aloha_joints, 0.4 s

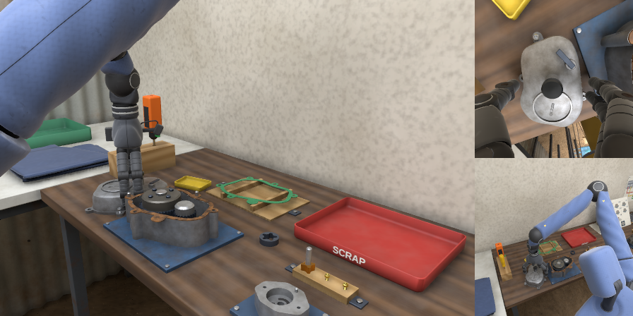R joints 131 17 -119 122 -57 25 -40, 599 11 863, 1 0 -100, -62 -78 -1, 128, tips 0 -76 177, 15 74 178, -15 74 178. Torso joints 457. Camera 17 -756 1238, 76 57 -31, 60 -80 0
[2.290, 0.304, -2.078, 2.126, -0.990, 0.436, -0.694, 0.84, 0.000, -0.076, 0.177, 0.015, 0.074, 0.178, -0.015, 0.074, 0.178, 0.457]

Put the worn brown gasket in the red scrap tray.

[2.402, 0.340, -2.039, 2.096, -1.031, 0.590, -0.717, 1.00, 0.000, -0.088, 0.178, 0.015, 0.089, 0.178, -0.015, 0.089, 0.178, 0.458]
